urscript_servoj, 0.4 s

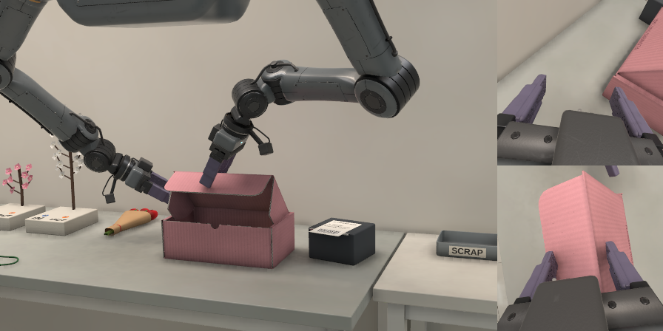R joints 27 24 -66 107 -56 -43 38, 317 63 203, 10 50 -86, 99 2 12, 72. L joints 13 52 -53 78 -17 21 24, 461 265 120, 48 -69 -54, -85 -51 -11, 94. Torso joints 700. Base. Camera -1055 -613 486, 91 39 -17, 39 -92 -3
servoj([0.4750, 0.4236, -1.1442, 1.8651, -0.9764, -0.7473, 0.6573]) # right
rq_move(60) # right
servoj([0.2302, 0.9111, -0.9219, 1.3541, -0.3054, 0.3581, 0.4182]) # left
rq_move(0) # left
set_torso([0.700])
set_base([0.000, 0.000, 0.0000])

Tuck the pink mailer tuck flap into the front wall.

servoj([0.4746, 0.4245, -1.1444, 1.8651, -0.9750, -0.7471, 0.6554]) # right
servoj([0.6446, 0.6651, -1.1660, 1.0585, -0.6983, 0.2582, 0.2835]) # left
